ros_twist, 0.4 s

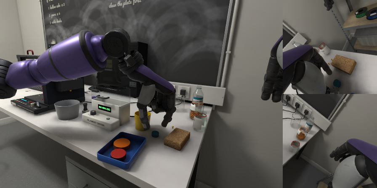R 806 -434 943, 0 0 -100, 100 0 0, 168, tips 26 -18 216, 37 182 218, 7 183 219, -22 184 213, -49 181 180. L 760 -80 798, 0 0 -100, -81 59 0, 30, tips 26 -43 218, 26 -122 219, 11 -76 129, -17 -71 115, -37 -68 104. Camera 270 -289 1045, 84 48 -24, 51 -86 4

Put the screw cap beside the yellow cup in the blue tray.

right_twist: {linear: {x: 0.000, y: 0.000, z: 0.000}, angular: {x: 0.00, y: 0.00, z: 0.00}}
right_gripper: {position: 0.168}
right_thumb: {thumb_x: 0.000, thumb_y: 0.000, thumb_z: 0.000}
right_index: {index_x: 0.000, index_y: 0.000, index_z: 0.000}
right_middle: {middle_x: 0.000, middle_y: 0.000, middle_z: 0.000}
right_ring: {ring_x: 0.000, ring_y: 0.000, ring_z: 0.000}
right_little: {little_x: 0.000, little_y: 0.000, little_z: 0.000}
left_twist: {linear: {x: 0.001, y: 0.002, z: -0.060}, angular: {x: 0.00, y: 0.00, z: 0.00}}
left_gripper: {position: 0.030}
left_thumb: {thumb_x: 0.000, thumb_y: 0.000, thumb_z: 0.000}
left_index: {index_x: 0.000, index_y: 0.000, index_z: 0.000}
left_middle: {middle_x: 0.000, middle_y: 0.000, middle_z: 0.000}
left_ring: {ring_x: 0.000, ring_y: 0.000, ring_z: 0.000}
left_little: {little_x: 0.000, little_y: 0.000, little_z: 0.000}
